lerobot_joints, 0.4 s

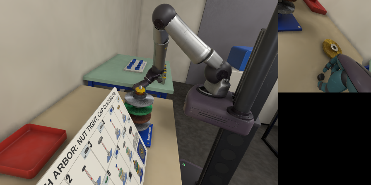R joints -26 55 -45 122 108 63 -143, 449 15 24, -1 0 -100, 68 73 0, 16, tips 15 26 125, 15 70 125, 7 44 63, -10 41 57, -22 41 51. Torso joints 654. Base. Camera 61 796 478, 40 -82 -41, -87 -48 11
{"j1.pos": -25.8, "j2.pos": 55.2, "j3.pos": -45.5, "j4.pos": 121.7, "j5.pos": 108.2, "j6.pos": 63.4, "j7.pos": -143.0, "grip.pos": 16, "thumb_x.pos": 15.0, "thumb_y.pos": 26.4, "thumb_z.pos": 124.7, "index_x.pos": 15.3, "index_y.pos": 69.7, "index_z.pos": 125.4, "middle_x.pos": 6.5, "middle_y.pos": 44.4, "middle_z.pos": 63.2, "ring_x.pos": -10.1, "ring_y.pos": 41.4, "ring_z.pos": 56.8, "little_x.pos": -21.9, "little_y.pos": 41.4, "little_z.pos": 51.1, "t1.pos": 653.7, "forward.pos": 0.0, "left.pos": 0.0, "turn_left.pos": 0.0}

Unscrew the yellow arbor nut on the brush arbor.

{"j1.pos": -39.2, "j2.pos": 38.7, "j3.pos": -54.7, "j4.pos": 128.0, "j5.pos": 96.7, "j6.pos": 57.4, "j7.pos": -131.0, "grip.pos": 33, "thumb_x.pos": 15.0, "thumb_y.pos": 13.5, "thumb_z.pos": 124.6, "index_x.pos": 15.3, "index_y.pos": 78.7, "index_z.pos": 125.4, "middle_x.pos": 6.5, "middle_y.pos": 43.8, "middle_z.pos": 73.9, "ring_x.pos": -10.1, "ring_y.pos": 40.4, "ring_z.pos": 64.8, "little_x.pos": -21.1, "little_y.pos": 39.7, "little_z.pos": 55.8, "t1.pos": 653.5, "forward.pos": -0.2, "left.pos": -0.1, "turn_left.pos": 0.0}
